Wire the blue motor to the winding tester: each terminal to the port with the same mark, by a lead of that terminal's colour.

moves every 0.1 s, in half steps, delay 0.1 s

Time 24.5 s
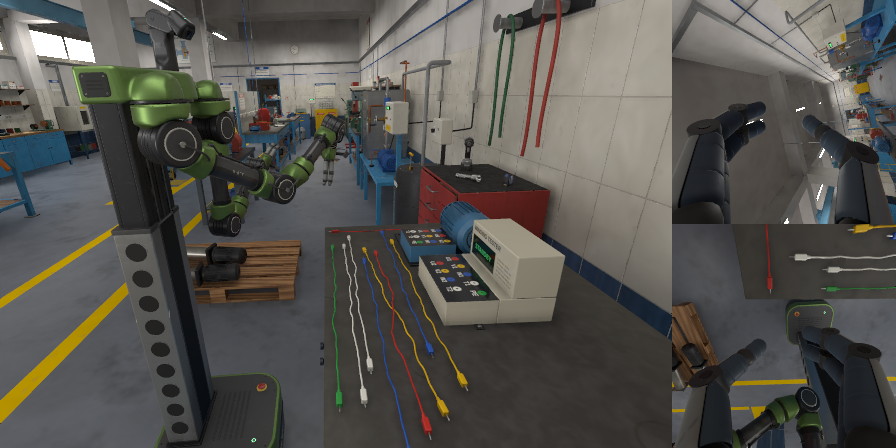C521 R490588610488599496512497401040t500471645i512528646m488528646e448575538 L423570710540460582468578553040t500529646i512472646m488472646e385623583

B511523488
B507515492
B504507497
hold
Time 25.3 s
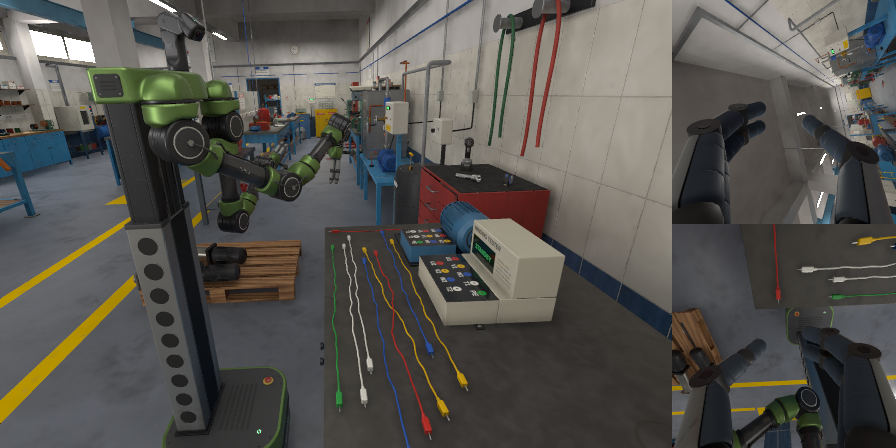C521 R494587613488599496509497400040t500471645i512528646m488528646e452575543 L430569715542460581469578554040t500529646i512472646m488472646e390623590

R500524500502500499500
R499552498505500496500
R500600500506498495500
R501642502508498494500
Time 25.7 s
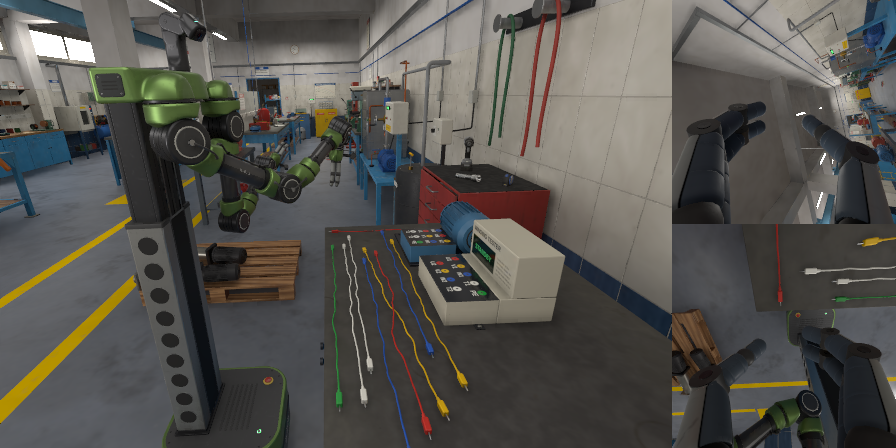C521 R495594614489599498509499400040t500471645i512528646m488528646e450579542 L431570716542460581469578554040t500529646i512472646m488472646e390623591

R502674503
R504684505
R502666503498498501500
R501640502494498502500
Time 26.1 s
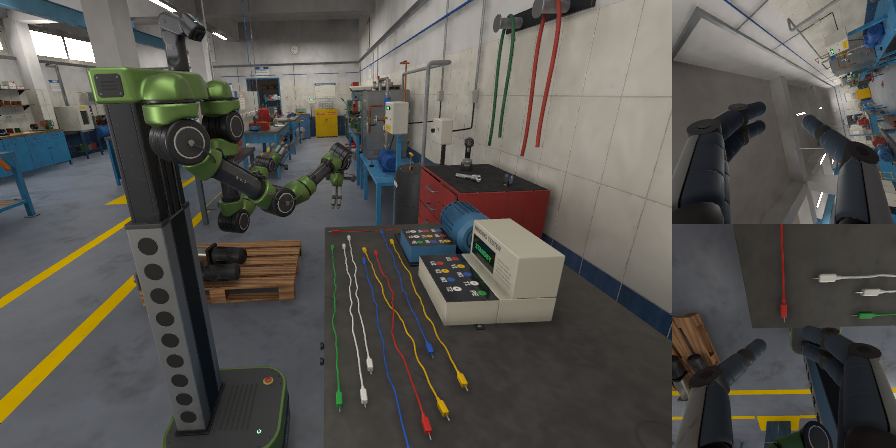C521 R495622615490600499510500401040t500471645i512528646m488528646e445589537 L431569716542460581469578554040t500529646i512472646m488472646e390623591

R499600498494500502500
R498566497495500504500
R498534497
hold
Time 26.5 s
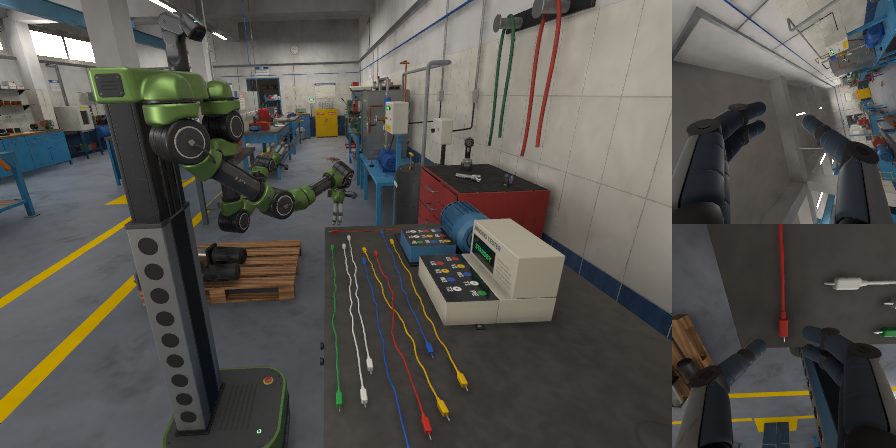C521 R496636615488599496511497401040t500471645i512528646m488528646e445589537 L431569716542460581469578554040t500529646i512472646m488472646e390623591

R499504498
hold
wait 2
R498500497t500505500i500496500m500496500
R498506497
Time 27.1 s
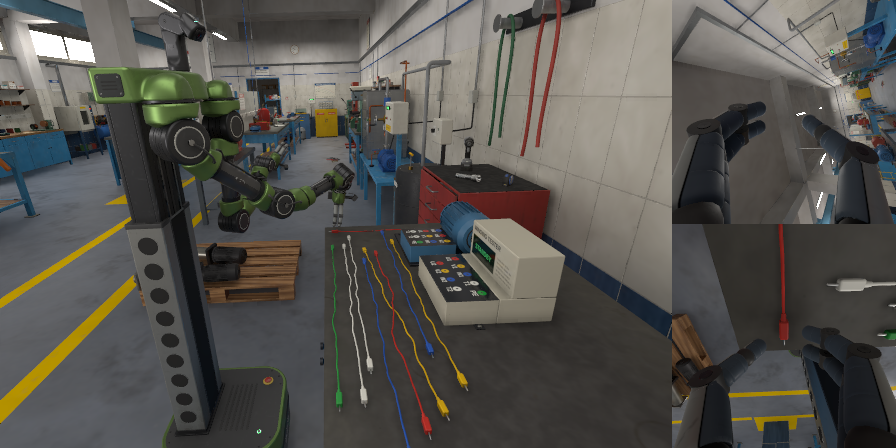C521 R496636615488599496511498401039t500472645i512528646m488528646e445589537 L431569716542460581469578554040t500529646i512472646m488472646e390623591

R499510498t500505500i500496500m500496500
R499512498t500505500i500496500m500496500
R499512498i500496500m500496500
R499514498i500496500m500496500
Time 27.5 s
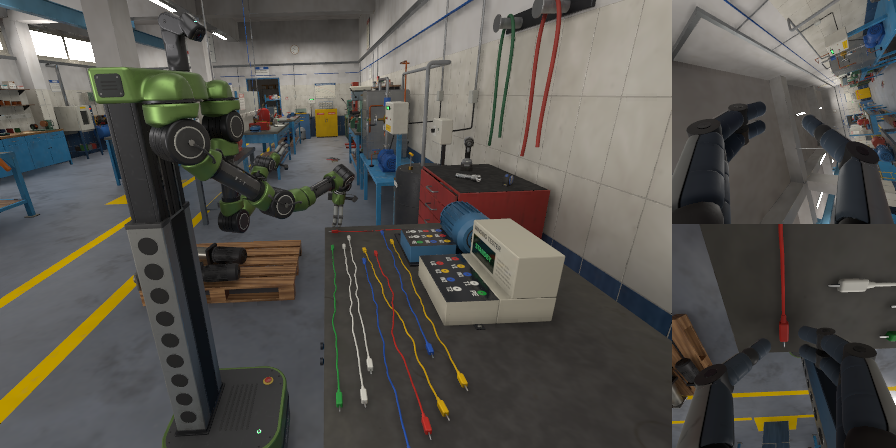C521 R496638615488599496511497401028t500478645i512523646m488523646e445589537 L431569716542460581469578554040t500529646i512472646m488472646e390623591

R499514498t500507498i500495499m500495499
R499514498t500501500i500500501m500500501
R499514498t500506498i500496499m500496499
R498514497t500497501i500500501m500500501
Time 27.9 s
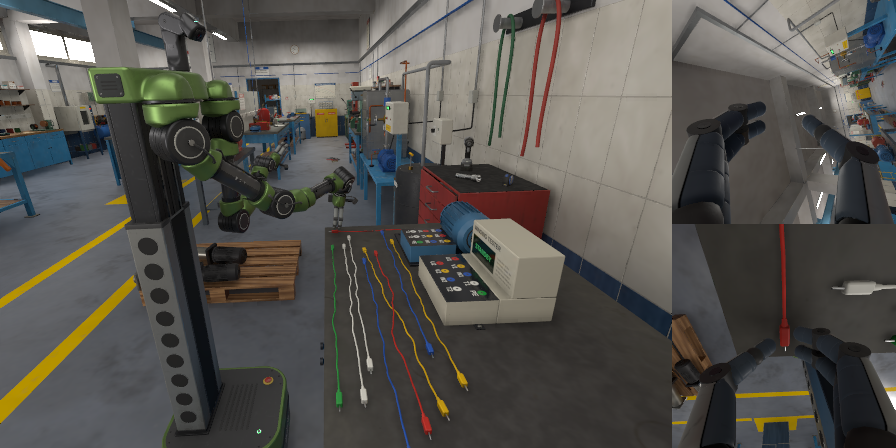C521 R496641615488599496511497401020t500482645i512520646m488519646e445589537 L431569716542460581469578554040t500529646i512472646m488472646e390623591

R498514497
R498514497499502498500
R499514498
R499514498
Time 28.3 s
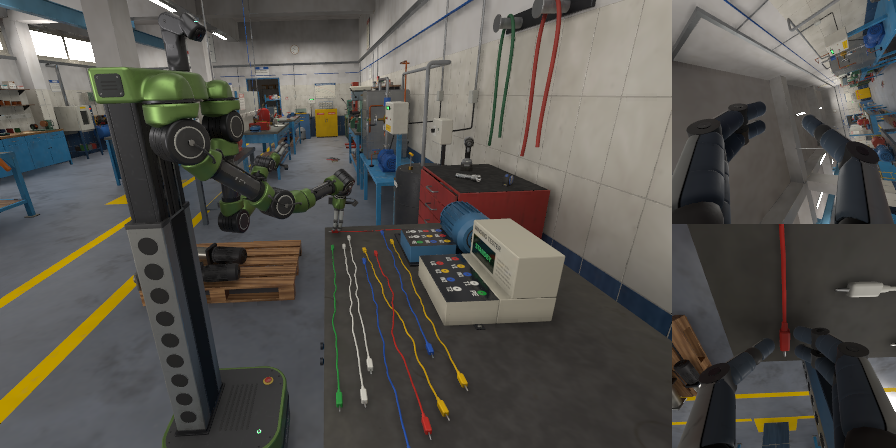C521 R496643615488599496511497401022t500480645i512519647m488519647e445589537 L431569716542460581469578554040t500529646i512472646m488472646e390623591

R499514498
R499514498
R498514497
R498514497
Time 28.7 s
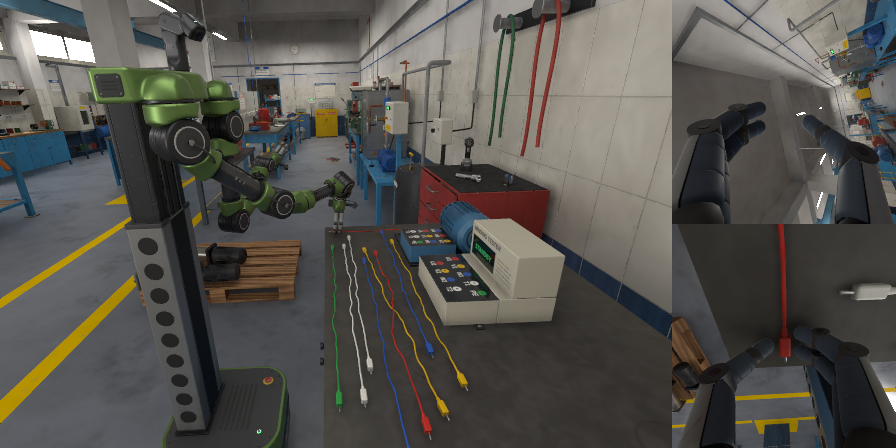C521 R496646615488599496510497401022t500480646i512519647m488519647e445589537 L431569716542460581469578554040t500529646i512472646m488472646e390623591

R498498497
hold
hold
hold
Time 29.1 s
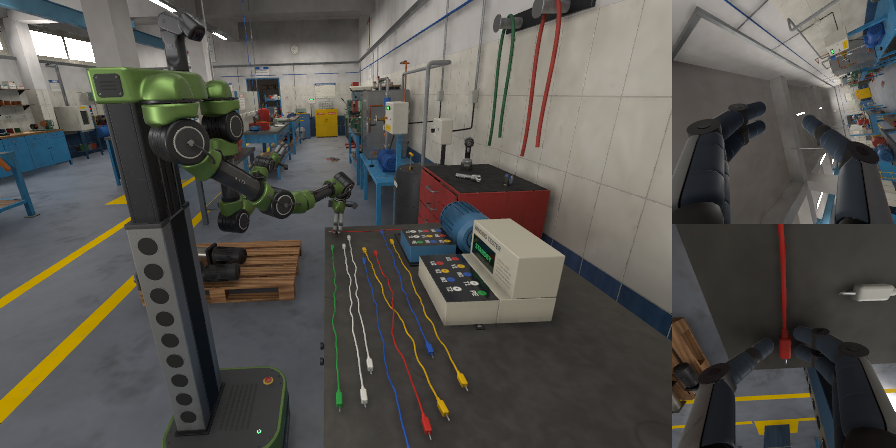C521 R496646615489599496510497401022t500480645i512519647m488519647e445589537 L431569716542460581469578554040t500529646i512472646m488472646e390623591

hold
Ri500500499
Rt500503500i500496500m500496500
R495498496t500505500i500495500m500494500
Rt500505500m500494499
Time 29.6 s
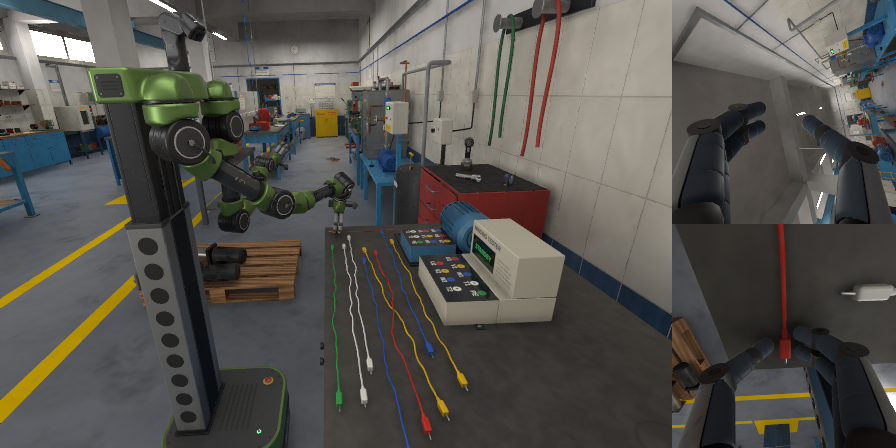C521 R496646615488599496510497401019t500481646i512517647m488517647e445589537 L431569716542460581469578554040t500529646i512472646m488472646e390623591

R496498495t500505500i500495500m500494500
R496500495t500505500i500495500m500494500
Rt500501500i500495500m500495500
Rt500504498i500497498m500497498
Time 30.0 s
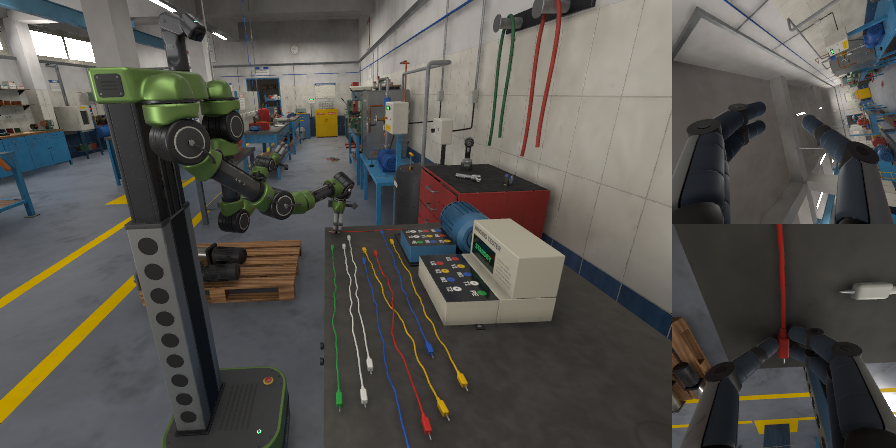C521 R496646615488599496510497401010t500486646i512513647m488512648e445589536 L431569716542460581469578554040t500529646i512472646m488472646e390623591

Rt500513494i500492496m500491495
Rt500520490i500487494m500486493
Rt500521490i500485494m500485493
Rt500517492i500486494m500486494
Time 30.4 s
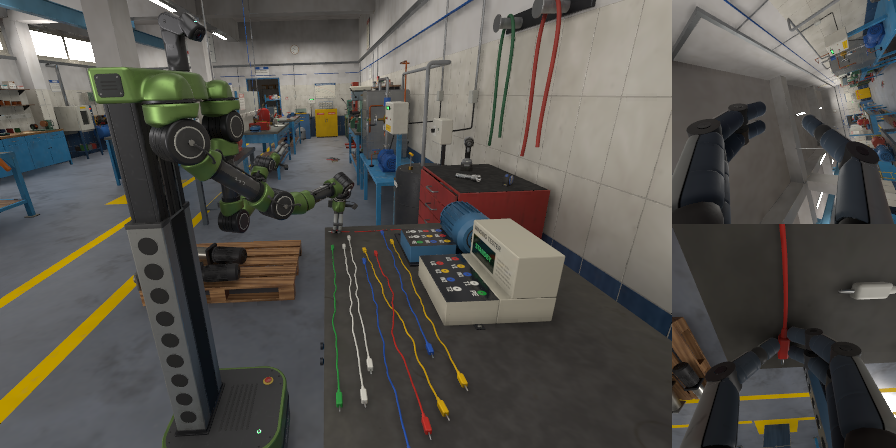C521 R496646615488599496510497401007t500488644i512512646m488511646e445590536 L431569716542460581469578554040t500529646i512472646m488472646e390623591

Rt500512495i500489496m500489496
hold
Rm500489495
hold
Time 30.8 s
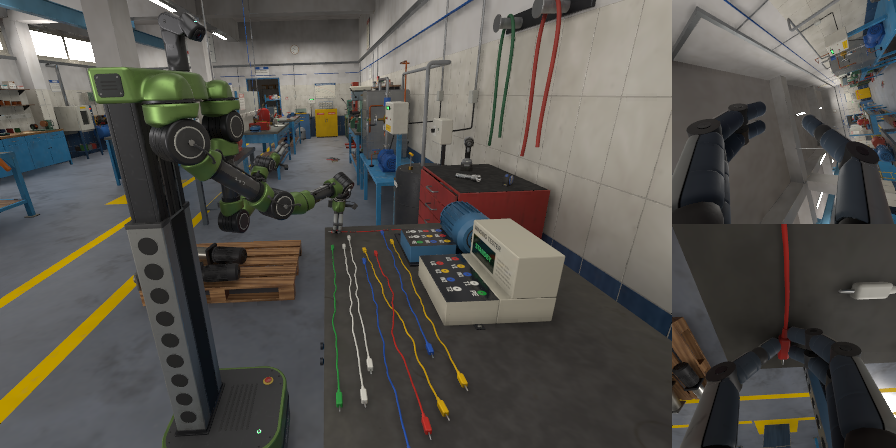C521 R496646615488599496510497401007t500488644i512512646m488511647e445590536 L431569716542460581469578554040t500529646i512472646m488472646e390623591

hold
R496486498500494490500
R492468499499486478500
R485434496495476456500
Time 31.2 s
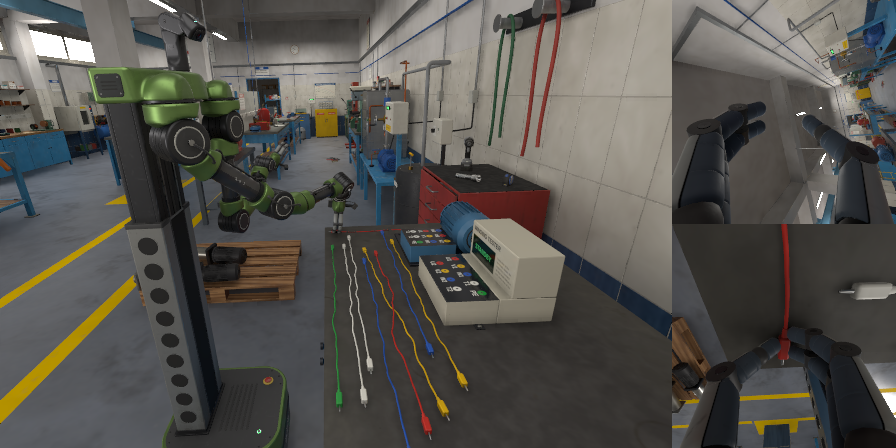C521 R496645615491599495511496401007t500488644i512512646m488511646e443591536 L431569716542460581469578554040t500529646i512472646m488472646e390623591

R477404490492468439500
R471378482492466426500t500514493i500487494m500487494
R465362474492468423500t500516493i500486494m500485494
R464354469495470424500t500518491i500484493m500484493
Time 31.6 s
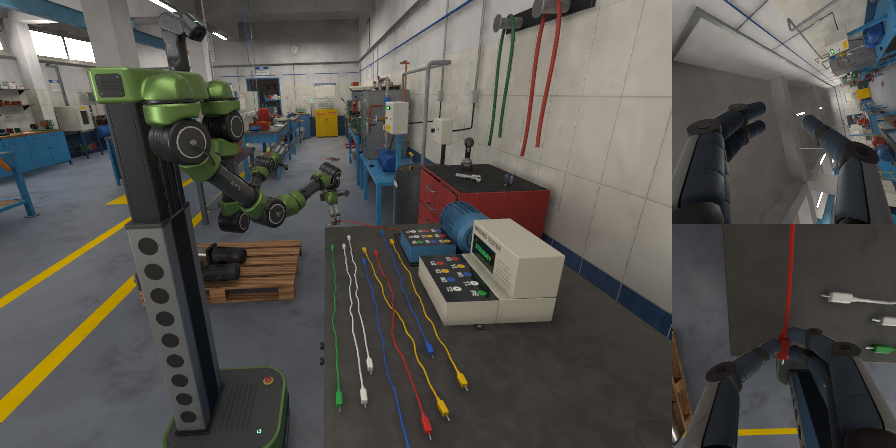C521 R493631613524597493525487404007t500488644i512512646m488511646e432600534 L431569716542460581469578554040t500529646i512472646m488472646e390623591

R465348466496472425500
R466346465499474426500
R469342466500474427500
R472338466501476432500
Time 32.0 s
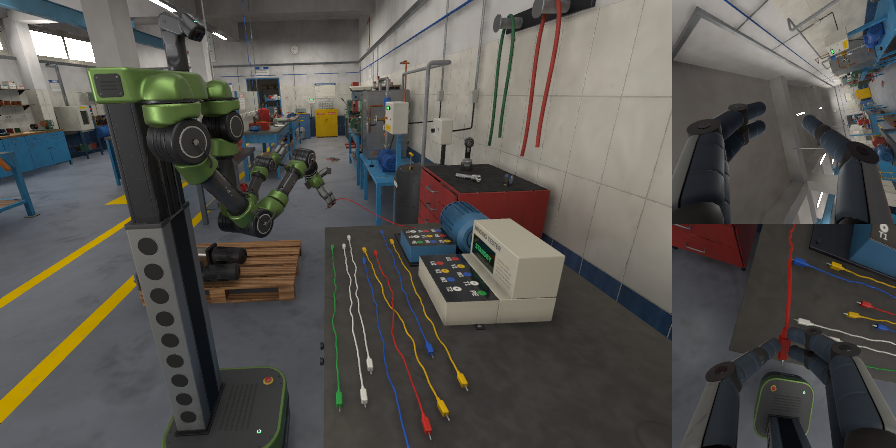C521 R489606609562579500532474409006t500488644i512512646m488511646e423606531 L431569716542460581469578554040t500529646i512472646m488472646e390623591

R478334467503478435500
R482332469503480438500
R486330471506480441500
R487328472507482442500
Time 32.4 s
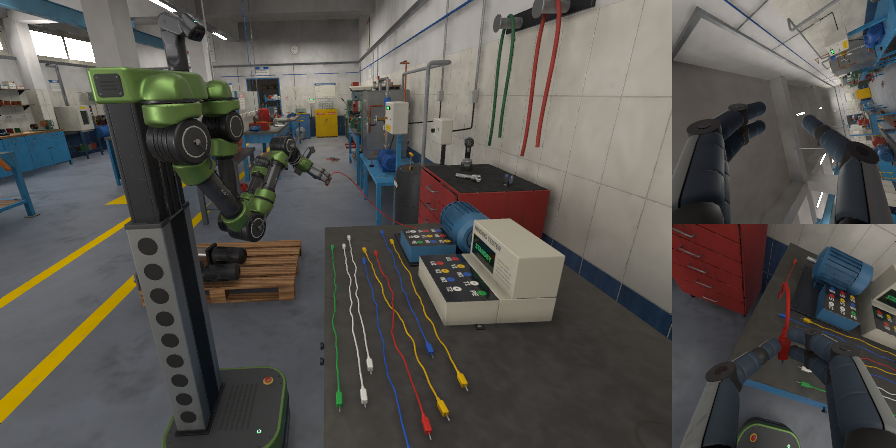C521 R487580604585552510533464412006t500488644i512512646m488511646e419607531 L431569716542460581469578554040t500529646i512472646m488472646e390623591

R486326475511484444500
R488326477513486448500
R486326478514486449500
R489324478517488452500
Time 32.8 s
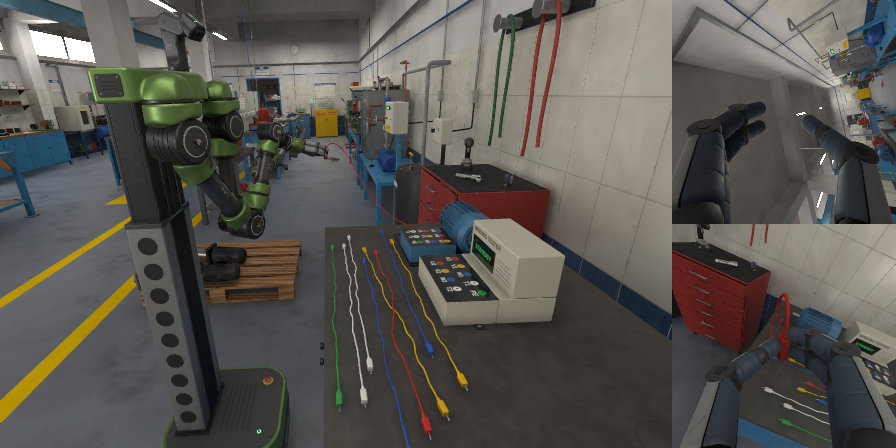C521 R485552601595524521530460413006t500488644i512512646m488511646e419604535 L431569716542460581469578554040t500529646i512472646m488472646e390623591

R490324477520488453500
R492324473521490454500
R494326469521490454500
R506332458520494453500
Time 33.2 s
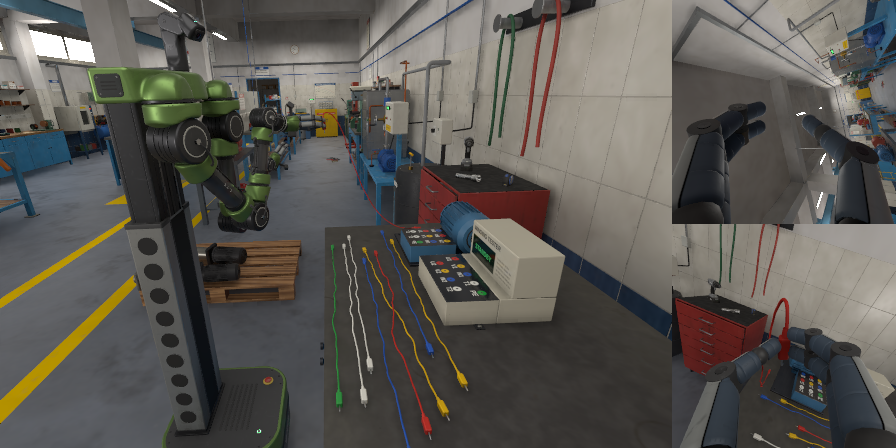C521 R484523598596497529526462411006t500488644i512512646m488511646e423598541 L431569716542460581469578554040t500529646i512472646m488472646e390623591

R526350448517496452500
R564414439504500462500
R600486437492506473500
R619554435483508488500
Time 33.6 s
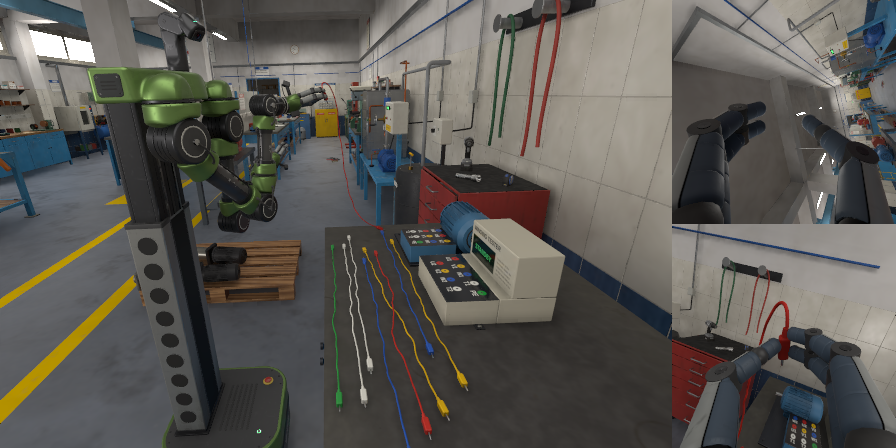C521 R490502591592473530519463409006t500488644i512512646m488511646e433594540 L430569716542460581469578554040t500529646i512472646m488472646e390623591

R619598435480510500500
R609620433479508508500t500513494i500489495m500489495
R599630428481508512500t500513495i500489496
R593632420484506515500
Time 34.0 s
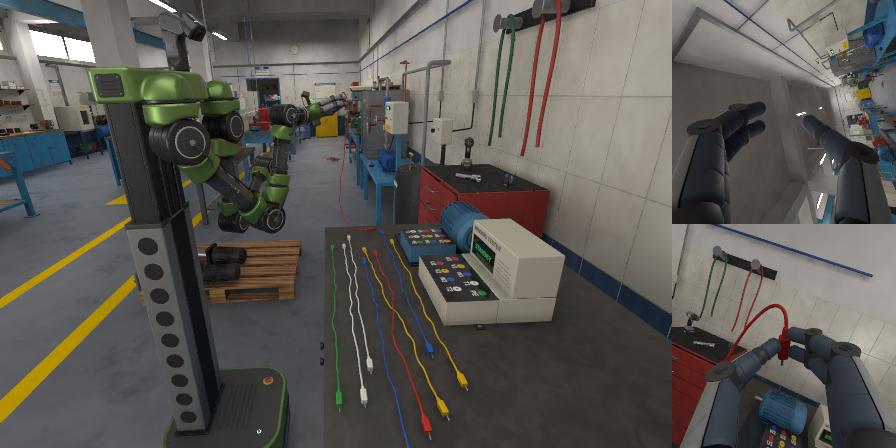C521 R509517581593476528514453413006t500488644i512512646m488511646e437603525 L431569716542460581469578554040t500529646i512472646m488472646e390623591

R589632413486506515500
R585628403489506516500
R582626396493506518500
R577622389498506517500
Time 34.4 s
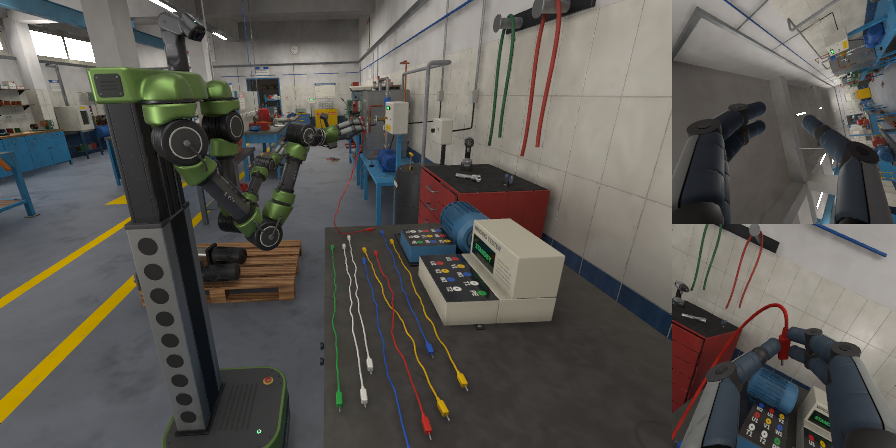C521 R524538568595485527515448416007t500488645i512512646m488511646e435610510 L431569716542460581469578554040t500529646i512472646m488472646e390623591

R575618383499506516500
R571616379502506516500
R571614374504508515500
R571610371508508514500
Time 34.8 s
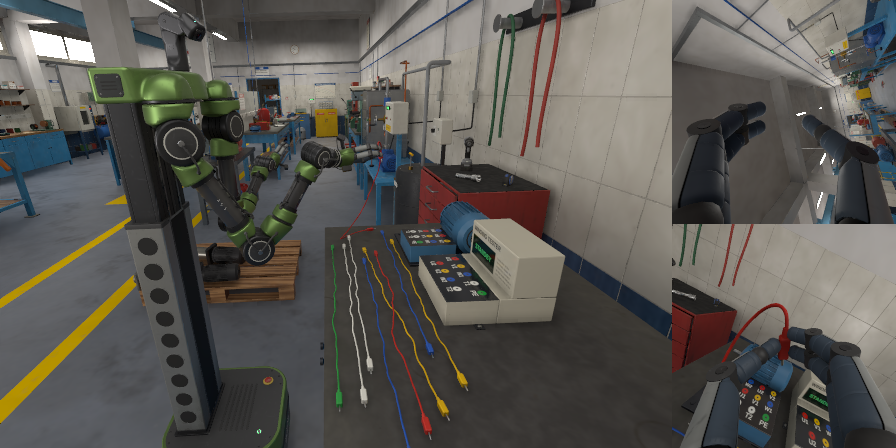C521 R537557550597494524518449416007t500488645i512512646m488511646e431615498 L431569716542460581469578554040t500529646i512472646m488472646e390623591

R574608372511508514500
R577608372512506513500
R579608375514506512500
R583610380517504512500
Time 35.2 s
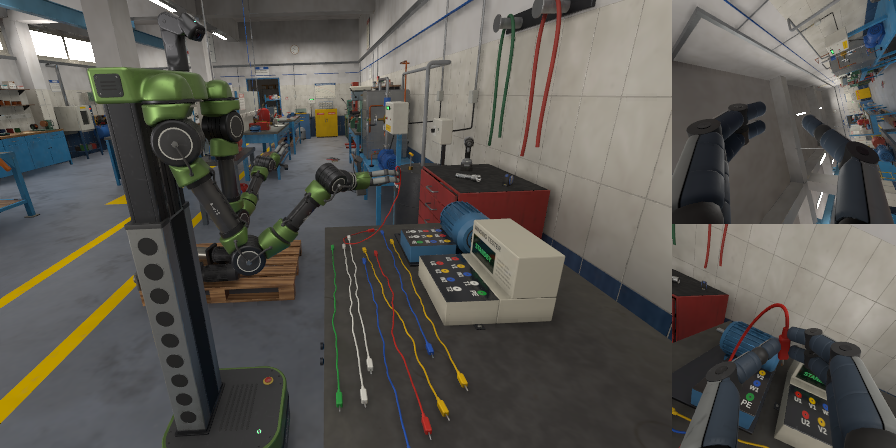C521 R547573532598500520518454413007t500488645i512512646m488511646e429617491 L431569716542460581469578554040t500529646i512472646m488472646e390623591

R590610387518504511500
R599612398521502512500
R606614408523502510500
R615616423524500512500t500513494m500489496
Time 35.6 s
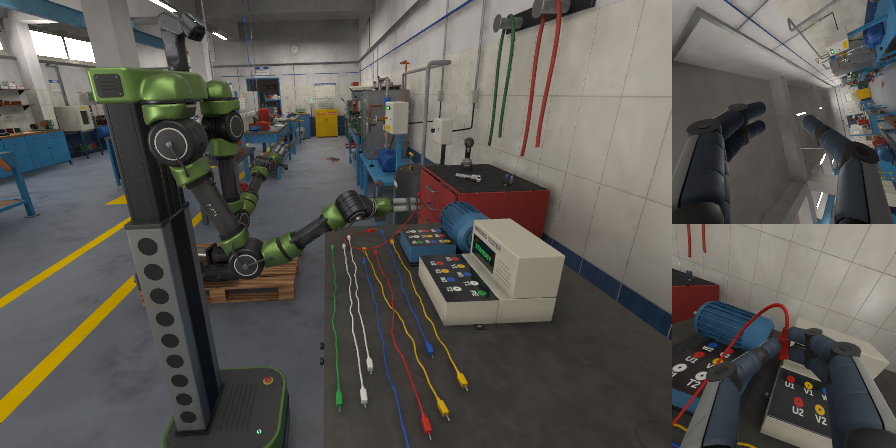C521 R564593513598505519520465408007t500488645i512512646m488511646e434615484 L431569716542460581469578554040t500529646i512472646m488472646e390623591

R617614439524500512500t500515493i500487495m500488495
R607600459523500510500t500517492i500486494m500486494
R588584474519500508500t500519490i500484493m500484493
R562558486513500508500
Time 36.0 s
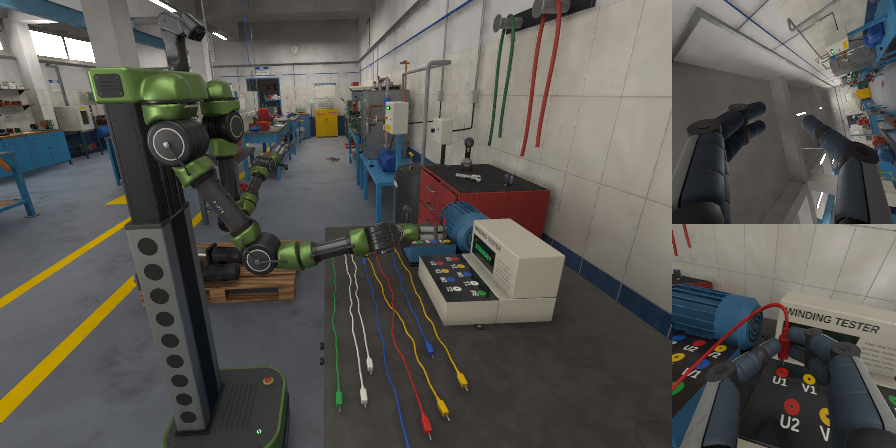C521 R583611504598508521522479405006t500488644i512512646m488511646e447607480 L431569715542460581469578554040t500529646i512472646m488472646e390623591

R538536491509500506500t500518491
R519518496
Rt500513494i500488495m500488495
Rt500512495i500489495
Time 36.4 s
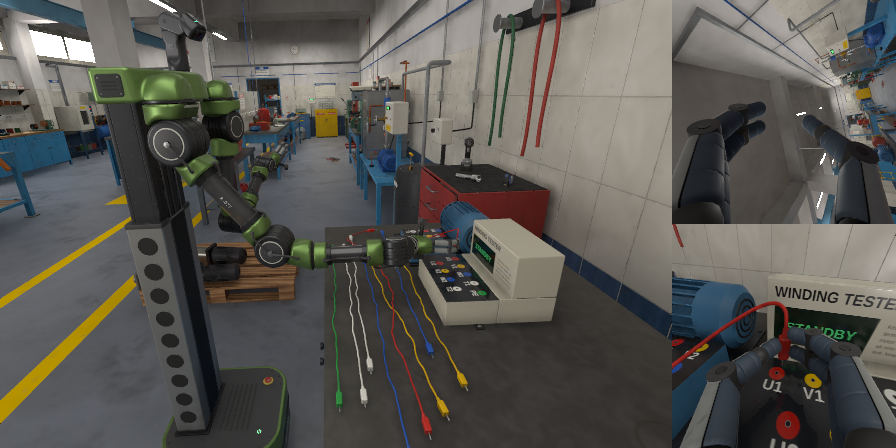C521 R589617502597509521522484404006t500489644i512512646m488511646e453603480 L431569715542460581469578554040t500529646i512472646m488472646e390623591

hold
Rm500489495
hold
hold
hold
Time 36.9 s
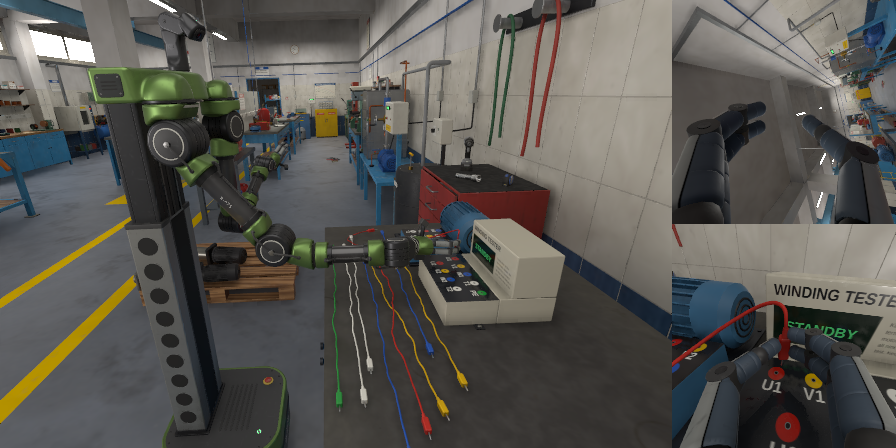C521 R590617502597510521522484404007t500488644i512512646m488511646e453603480 L431569715542460581469578554040t500529646i512472646m488472646e390623591

hold
R498498501
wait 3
R498506507497500500500t500516492i500486494m500486494
R498516511497502500500
R498524511497502500500t500517492m500485494
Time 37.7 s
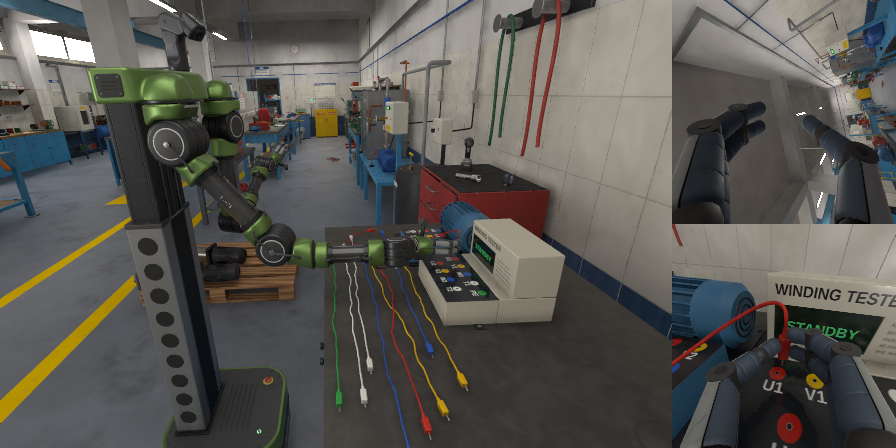C521 R590618503597510521522483404006t500489644i512512646m488511646e453603480 L431569715542460581469578554040t500529646i512472646m488472646e390623591

R499526508i500485494
R498524504
R498522501
R497514500
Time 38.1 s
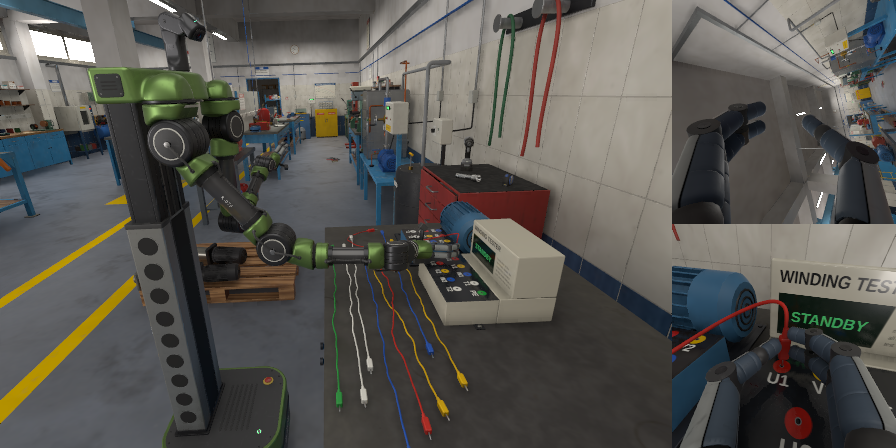C521 R590623504598510520521483404006t500489644i512512646m488511647e453603481 L431569716542460581469578554040t500529646i512472646m488472646e390623591

R497508500
hold
Rt500517492m500484493
Rt500520489i500483492m500482491
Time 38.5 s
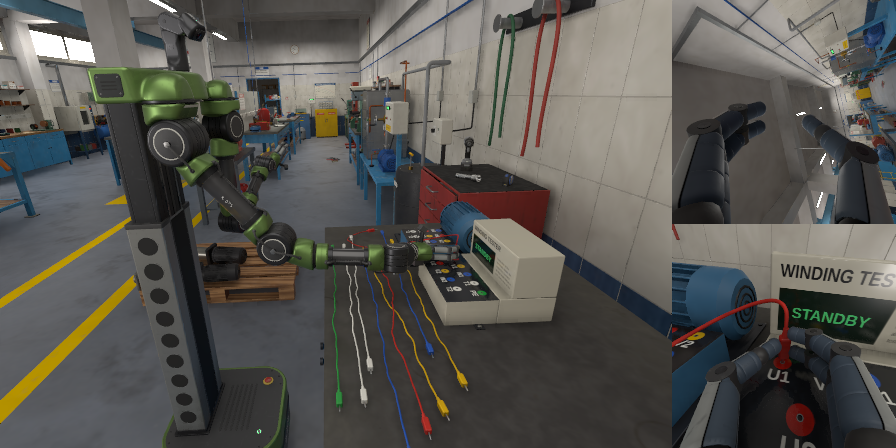C521 R590624504598509520521483404006t500489644i512512646m488512647e454603481 L431569715542460581469578554040t500529646i512472646m488472646e390623591

Rt500522488i500481491m500480490
R497502500t500523487i500480490m500479489
R497510500498500501500m500479490
R497520500498500504500
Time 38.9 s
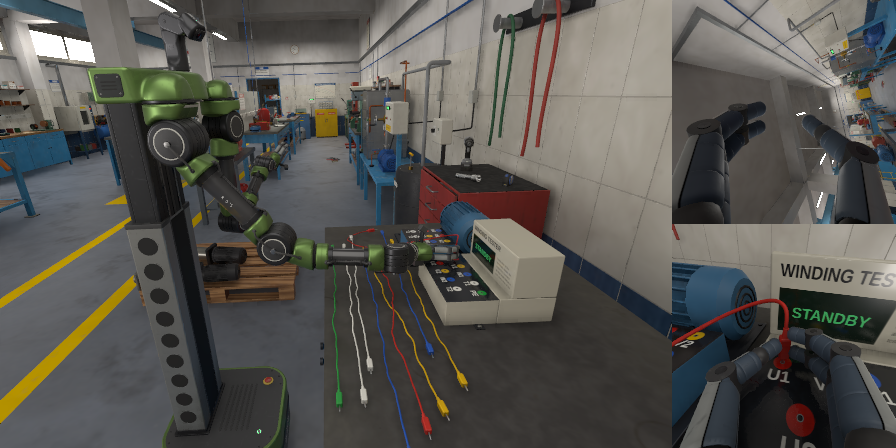C521 R590624504598509520521483404006t500489644i512512646m488511647e454603481 L431569715542460581469578554040t500529646i512472646m488472646e390623591

R497528500
R497528500496500505500
R497528500
R500524500
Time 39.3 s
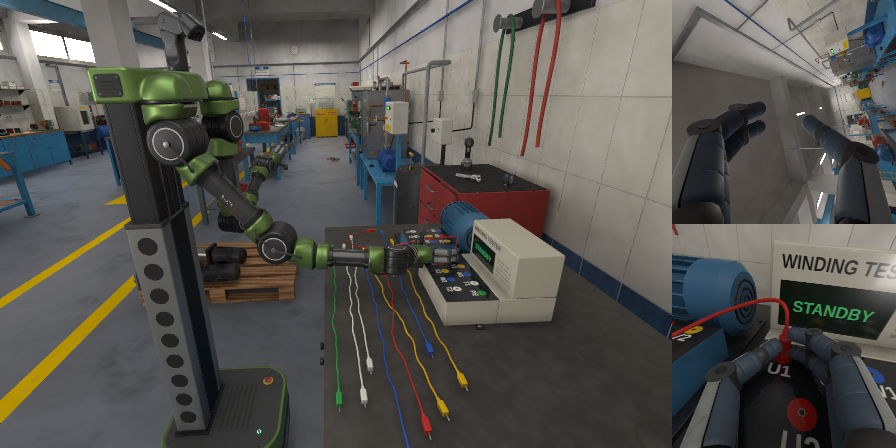C521 R590626505597511520521481404006t500490643i512512646m488512647e455602481 L430569716542460581469578554040t500529646i512472646m488472646e390623591

R499524498
R499522498501500504500
R496512498502500503500
R496502498504500499500
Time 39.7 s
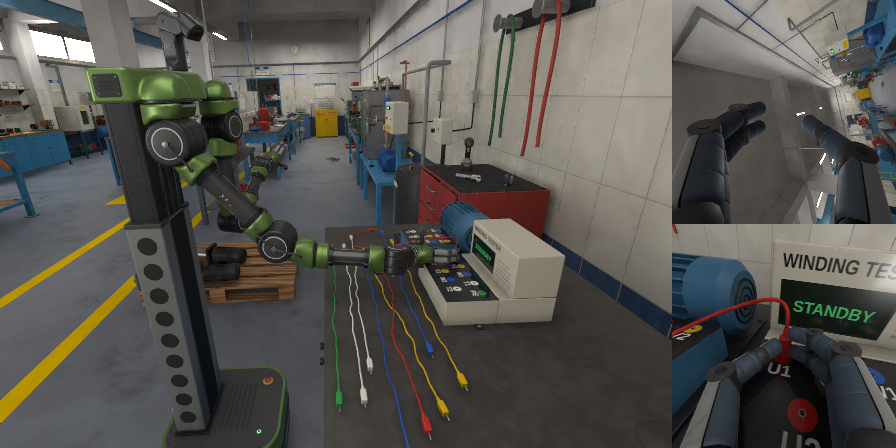C521 R590626505597511520521481404006t500490643i512513646m488512647e455601481 L430569716542460581469578554040t500529646i512472646m488472646e390623591

R496498498
R496494498
hold
R496494498
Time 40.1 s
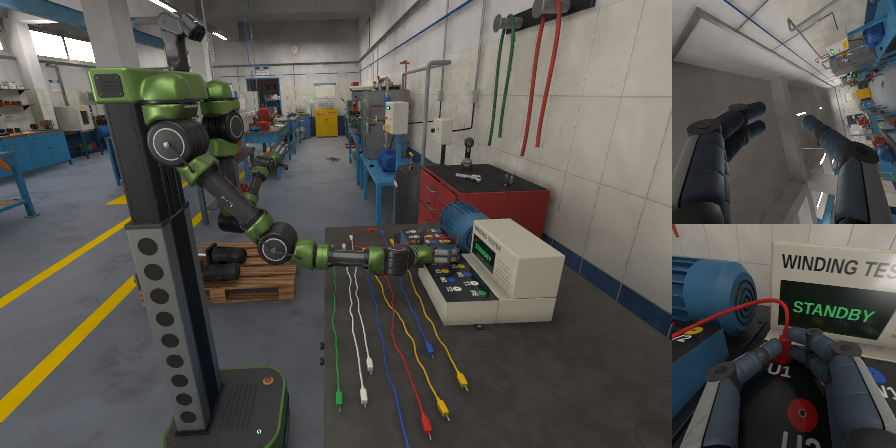C521 R590626505597510520521482404005t500490643i512512646m488512647e454602481 L431569715542460581469578554040t500529646i512472646m488472646e390623591

Rt500520490i500482492m500481491
Rt500515493i500486494m500485493
Rt500517492i500485494m500484493
Rt500519490i500483492m500482491
Rt500520489i500482492m500481491 L497496500
R497496500t500512494i500490495m500489494 L500478497504500502500
Rt500495500i500505500m500504499 L508452497512502506500
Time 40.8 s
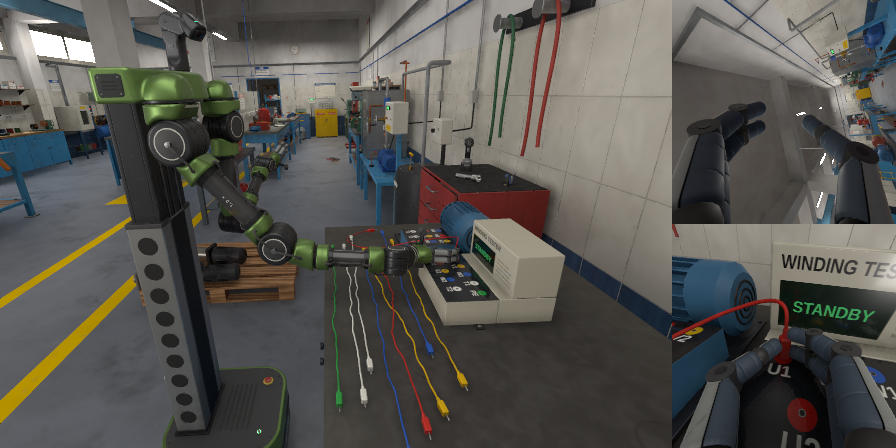C521 R590626505597510520521483404006t500489643i512512646m488512647e454603481 L431569716542460581469578554040t500529646i512472646m488472646e390623591

Rt500483502i500515501m500515500 L532418486520508513500
R494496499t500481502i500516501m500517500 L561398474526514521500
R482496496500500497500 L598402461526522528500
R465492494502500493500t500495500i500505500m500505500 L627426449524528535500
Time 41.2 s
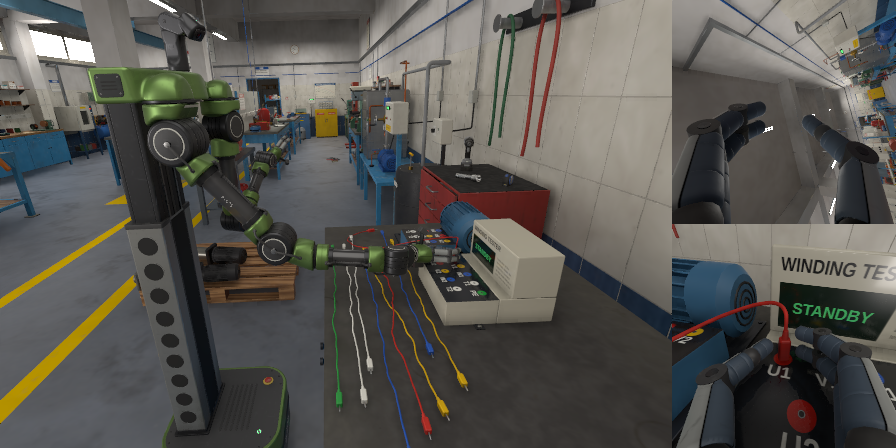C521 R590625505598510520521483404035t500473645i512525647m488525646e453603481 L437557713549455575466569563040t500529646i512472646m488472646e392623598

R436480488503502488500 L644458439519534538500
R408470484502502483500 L649484433514536539500
R386474481501504482500 L650502427513536540500
R375482477500504483500 L649514423510536540500
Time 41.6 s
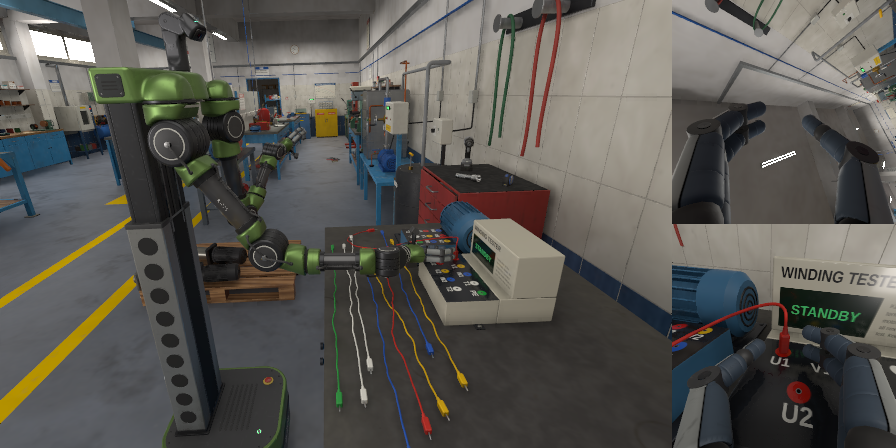C521 R580622503598504519519482404041t500471645i512528647m488528646e440612481 L461550704570461560466555576040t500529646i512472646m488472646e397622604

R373490471498506484500 L646522418511536542500
R376492461498508484500 L643528410511538542500
R383484451498512487500 L638532404514538542500
R392474436498516487500 L633534397514538542500
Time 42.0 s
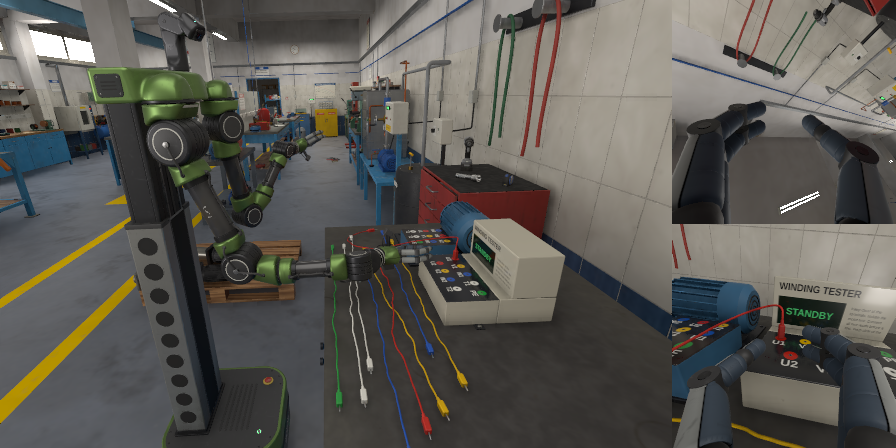C521 R560620498599496516515480403041t500471645i512528647m488528646e419620481 L484554691587475543470543585040t500529646i512472646m488472646e402622606

R405462424496518485500 L627534392516538541500
R416454415496520485500 L622534386516538538500
R429448409496522485500 L615536381518540537500
R435446404496524485500 L611534374520540537500
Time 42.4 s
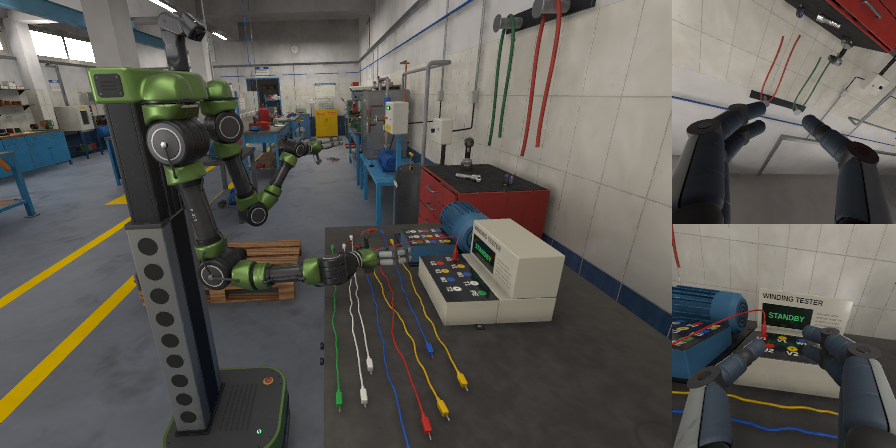C521 R546615486599489506503478403041t500471645i512528647m488528646e405623482 L506560673597493523480530593040t500529646i512472646m488472646e408621607

R441444399496526485500 L604534369522540536500
R444442399496526485500 L599534365524540535500
R446442398496526485500 L591534359524540535500
R446440398496526485500 L585534356525542534500
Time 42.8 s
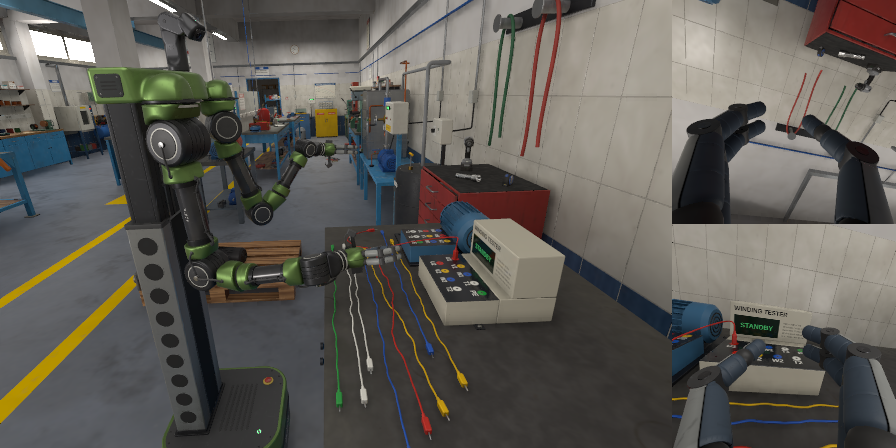C521 R536606470598481493489476404041t500471645i512528647m488528646e398623483 L523567652599511502496516599040t500529646i512472646m488472646e416619606

R446442398496526488500 L578534351526542531500
R444442399496528488500 L571534349527542530500
R443442400496528488500 L563534345527544530500
R441442402495528486500 L557532342529544528500
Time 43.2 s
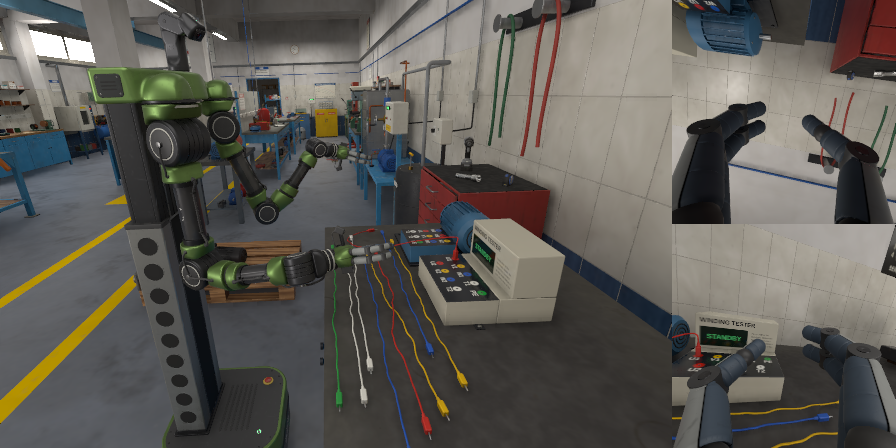C521 R528597453595475480473475407041t500471645i512528647m488528646e394623485 L536573628594530483517503598040t500529646i512472646m488472646e423617603

R439440403493528488500 L550532340529544528500
R438442404493528488500 L543530338530544527500
R435440407494528489500 L536530335532544526500
R431442409494528489500 L531530334534546525500
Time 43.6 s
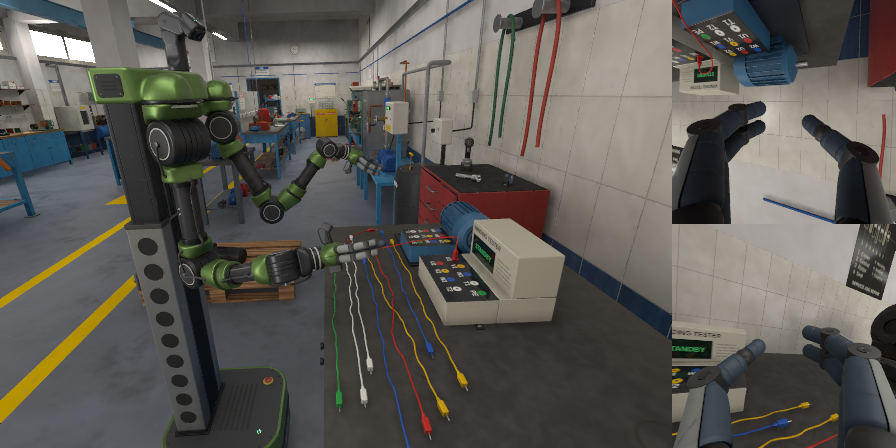C521 R519587437589468467458474413041t500471645i512528647m488528646e392623486 L544579602582548468540492591040t500529646i512472646m488472646e432614597

R429440413493528488500 L524530332534546525500
R428440414492528489500 L517528332534548525500
R425440417492528489500 L511530332534548525500
R421440419492528489500 L505528331535548524500
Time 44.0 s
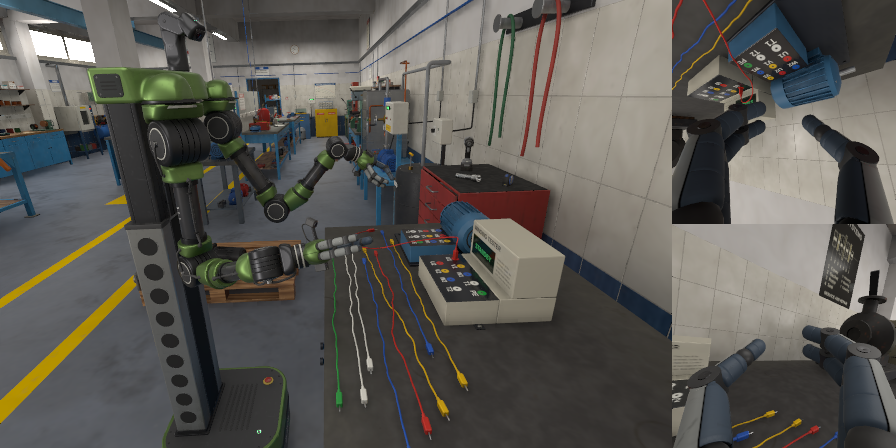C521 R509579425582462457446474420041t500471645i512528647m488528646e391623487 L548583579567563461561484578040t500529646i512472646m488472646e437611591

R418440421492528489500 L498528331535548524500
R416440425492530489500 L494528332535548524500
R411440429490530490500 L489528333535548524500
R409438433490530490500 L485528334535548524500
